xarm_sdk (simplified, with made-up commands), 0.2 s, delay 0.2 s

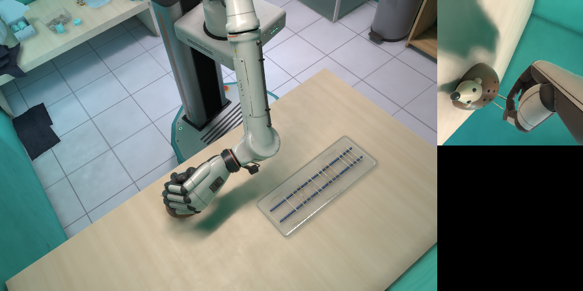R 347 -577 87, -84 -45 -30, 48 -88 -3, 0, tips 24 58 154, 27 74 157, 9 62 100, -14 58 90, -30 56 81. Base. Camera 821 -728 954, -44 34 -83, 73 68 -11
arm.set_servo_cartesian([347.2, -576.6, 86.6, -174.5, 72.3, 33.8])
arm.set_gripper_position(0)
arm.move_thumb(24.2, 58.5, 154.2)
arm.move_index(26.5, 74.2, 156.6)
arm.move_middle(9.1, 61.7, 100.1)
arm.move_ring(-14.3, 57.9, 89.6)
arm.move_little(-30.2, 56.3, 80.8)
base.move(0.0, 0.0, 0.0)

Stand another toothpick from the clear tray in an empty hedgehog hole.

arm.set_servo_cartesian([349.2, -575.1, 79.8, -174.5, 72.2, 33.8])
arm.set_gripper_position(3)
arm.move_thumb(25.2, 62.5, 152.2)
arm.move_index(27.5, 70.2, 154.6)
arm.move_middle(8.9, 61.9, 100.5)
arm.move_ring(-14.4, 58.0, 89.7)
arm.move_little(-30.0, 56.2, 80.3)
base.move(0.1, 0.2, 0.0)
